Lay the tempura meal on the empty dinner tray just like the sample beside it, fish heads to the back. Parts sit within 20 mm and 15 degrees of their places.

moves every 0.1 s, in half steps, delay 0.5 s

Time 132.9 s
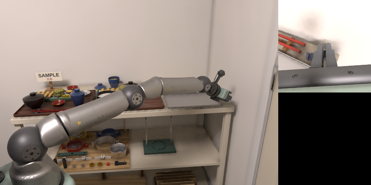C522 R609625522573550546553500415005e487587451

R396504494495512510500
R394504492495512510500
R396504492497510510500
R396504492497510510500
R396502494495512508500
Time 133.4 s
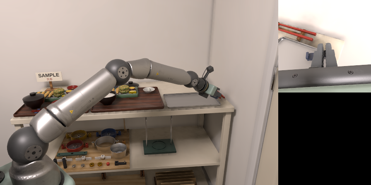C522 R590620521573554541548501412005e470559456

R396502496495512508500
R396504496497510510500e395486530
R396504494497510510500e396490526
R396502496495510508500e396494520
R394502496495512508500
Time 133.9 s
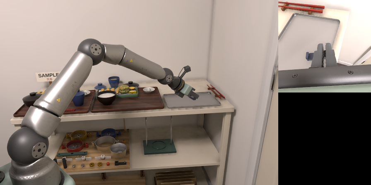C522 R561621519572561533539503408005e443545464

R394502496495512510500
R396502496497510510500
R396502496497510508500
R394502498495510508500
R394502498495510508500
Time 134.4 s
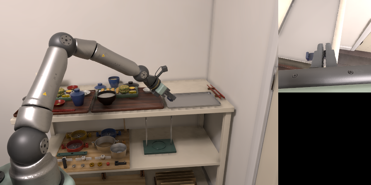C522 R532621518570567524530503405005e415541469

R394502496497512508500
R394502496495510508500
R394502498495510510500
R394500498497510510500
R394502496497510508500e420524472
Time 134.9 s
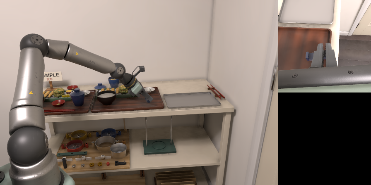C522 R505622516566573516522502402005e393542468

R412514497496508506500
R440532499498506504500
R468534500500504504500
R488522499
R498512500
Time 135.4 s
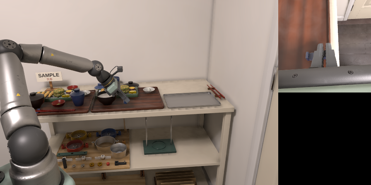C522 R473622514561579508511501401005e365547460

R500506502500500500510
R500502502500500500505
hold
hold
hold
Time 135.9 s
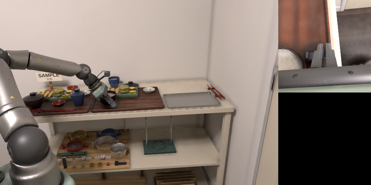C522 R462629514559581504507500400005e359551459

hold
R502478500
R512458501504504502500
R543462509521516512500
R577478518539530519500
R597490521548536524500
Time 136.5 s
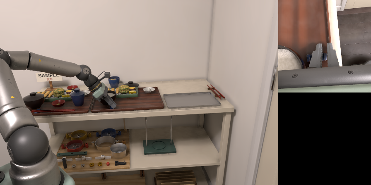C522 R462629514559581504507500400010e359552460

R598498524550538524500
R601500522552538524500
R600500524552538524500e616472505
R602498524552536524500e614482503
R602498524550536524500
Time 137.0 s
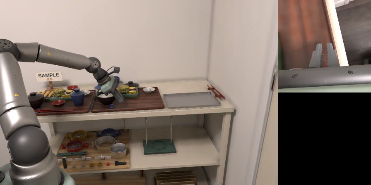C522 R476622517550586515486524404010e376542462

R603498522550536524500
R602498524550536524500
R605500522548534522500e596520507
R605502522546534522500
R604502524544532521500
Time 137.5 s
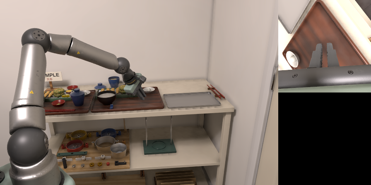C522 R505622524540583540446556437010e407536464

R607502522544532521500
R605504522545532519500
R605504520543532519500e578554508
R605504520543530519500e576560506
R607504520543530519540e578564500
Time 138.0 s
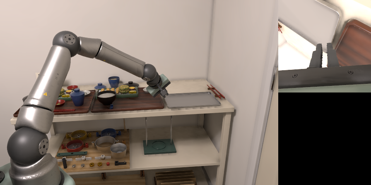C522 R534621530540569561420559486010e433542465

R607504518543532519540e577568496
R605506520543532519540e575574494
R605506520543530519540e575580488
R599506518541528519540e572584481
R579506512531522514529
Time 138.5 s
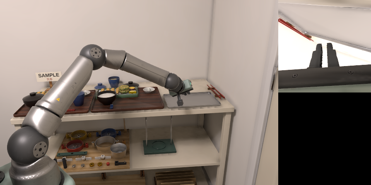C522 R560622535547552571413541528010e451554467

R553504510521516510500
R525502508512510505500
R508504505
hold
hold
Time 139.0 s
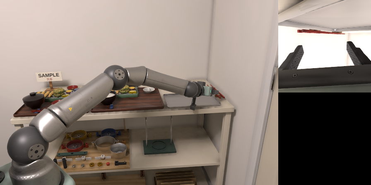C522 R590622539561533572422505563110e475578462

hold
hold
R504500504506500502500
R509502511514502505500
R519504515520506506500
R523504518524508506500
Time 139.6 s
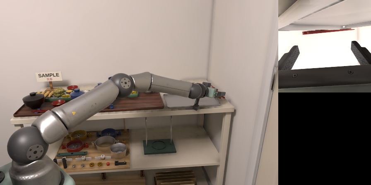C522 R594622540563531571425500566110e477582461

R521504518522508506500
R517506515518506505500
R513512513512502503500
R511516509
R508510507
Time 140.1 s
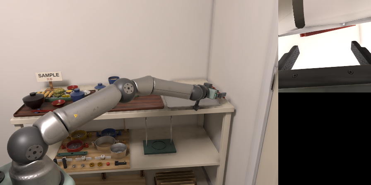C522 R597623543565524572428488568110e481590459

R504504506
R502502504
hold
R494500504496498500500
R485502507492496499500
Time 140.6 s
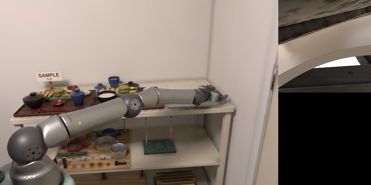C522 R601626546566519573430480569110e485602457

R477502510490494497500
R473506510488494497500
R471506512488492499500
R471504512486492499500
R471506510486492497500
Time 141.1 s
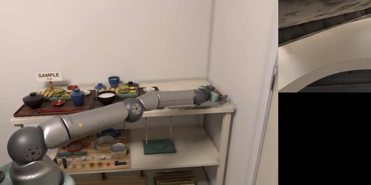C522 R600626548565520573429481568110e486606455

R471504512488492497500
R471504512488492499500
R471504510490492501500
R471502512492492501500
R471504512492492501500
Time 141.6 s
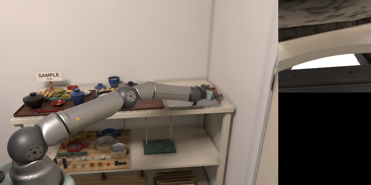C522 R592628551560528575424492564110e480593461

R471500512492492501500
R471502510492494501500e477484516
R475502508494494500500e481486513
R479498506496496500500
R488484495498498502500
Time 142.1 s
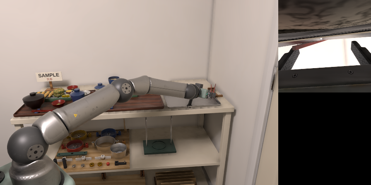C522 R584629554555534576420497559110e477588464

R491470481498498502500
R506470452494496504500
R517482433490494505460
R521492435489494507460
R515496455494496506460
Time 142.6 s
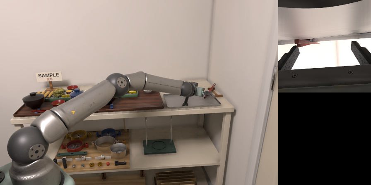C522 R577628556551539577416500555110e472582467

R508500479496498502460
R502500494498498500462
hold
hold
hold
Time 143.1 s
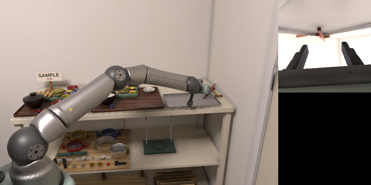C522 R581623541546546576414500551056e474574461

hold
R505512508504500498500
R511524519508500497500
R514534521506500496500
R511530519
R507524515
R505516508502500500496
